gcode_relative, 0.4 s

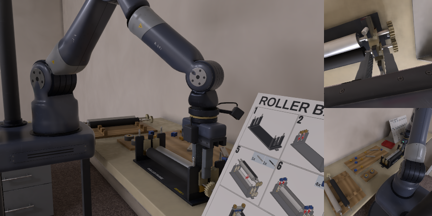R 310 -451 73, 0 0 -100, 0 -100 0, 24. Base. Camera -94 -979 337, 48 86 -17, 87 -49 0

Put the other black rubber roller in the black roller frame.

G91 G1 X1.6 Y5.0 Z33.9 A0.0 B0.0 C0.0 S43.4
